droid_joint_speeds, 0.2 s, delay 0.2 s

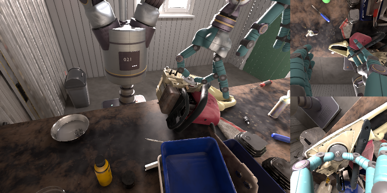R joints -42 63 -6 77 -22 67 4, 616 203 189, -5 -27 -96, 66 71 -23, 26, tips 0 -29 208, 37 158 213, 0 26 210, -37 164 206. L joints 1 30 -15 80 -13 67 81, 727 424 364, 0 0 -100, 0 -100 0, 202, tips 0 119 232, 37 -117 234, 0 -117 234, -37 -117 234. Torso joints 226. Camera 1110 -194 533, -75 26 -61, 30 95 4

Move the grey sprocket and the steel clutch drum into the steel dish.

[0.00, 0.00, 0.00, 0.00, 0.00, 0.00, 0.00, 0.94, 0.000, 0.006, 0.000, 0.000, 0.000, 0.000, 0.000, -0.015, 0.000, 0.000, 0.000, 0.000, 0.00, 0.00, 0.00, 0.00, 0.00, 0.00, 0.00, 0.00, 0.000, 0.000, 0.000, 0.000, 0.000, 0.000, 0.000, 0.000, 0.000, 0.000, 0.000, 0.000, 0.000]
